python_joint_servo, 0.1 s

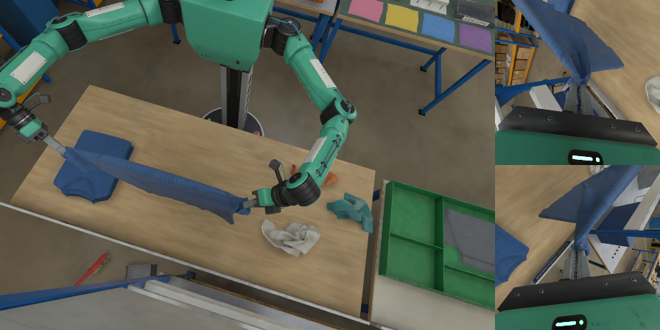R joints 92 45 -75 57 116 -83 -140, 775 -341 1322, 21 60 -77, 37 68 63, 4. L joints 89 43 -69 63 111 -82 -133, 769 296 1329, 22 -61 -76, -37 68 -64, 4. Torso joints 820. Base. Camera 963 287 2123, -38 -4 -93, -28 96 8
right.servo_j([1.606, 0.780, -1.309, 0.990, 2.019, -1.444, -2.449])
right.gripper.move(0.004)
left.servo_j([1.560, 0.756, -1.212, 1.092, 1.941, -1.425, -2.329])
left.gripper.move(0.004)
torso.move(0.820)
base.move(0.000, 0.000, 0.000)

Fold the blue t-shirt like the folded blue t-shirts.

right.servo_j([1.607, 0.703, -1.300, 0.874, 1.950, -1.376, -2.483])
right.gripper.move(0.005)
left.servo_j([1.572, 0.682, -1.211, 0.974, 1.859, -1.364, -2.368])
left.gripper.move(0.000)
